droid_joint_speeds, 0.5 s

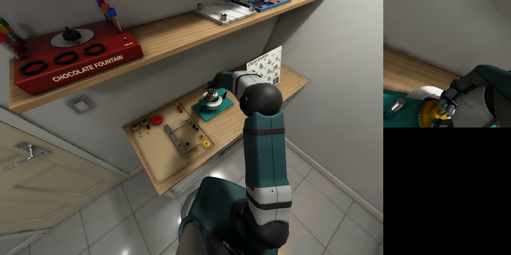R joints -31 48 76 19 0, 658 372 155, 0 0 -100, 86 51 0, 15, tips 16 28 124, 24 59 125, 6 56 125. Torso joints 704. Base. Head 26 58. Camera 2 203 782, 48 23 -85, 43 -90 0

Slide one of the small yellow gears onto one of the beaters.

[0.00, 0.00, 0.00, 0.00, 0.00, 0.64, -0.002, -0.016, 0.001, 0.001, 0.027, 0.001, 0.000, 0.032, 0.001, 0.000, 0.000, 0.000, 0.000, 0.00, 0.00]
